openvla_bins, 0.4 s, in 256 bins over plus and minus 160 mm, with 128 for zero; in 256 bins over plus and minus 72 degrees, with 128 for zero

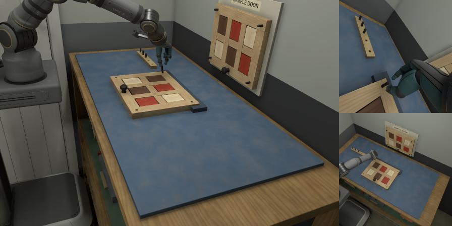R -24 -206 1175, -4 86 51, 61 -39 70, 11, tips 13 22 104, 13 54 106, 5 37 58. Base. Camera 482, 6 -87 -49

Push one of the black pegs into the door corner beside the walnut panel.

121 132 120 135 131 123 36 128 129 128 128 127 128 128 128 130 128 128 128
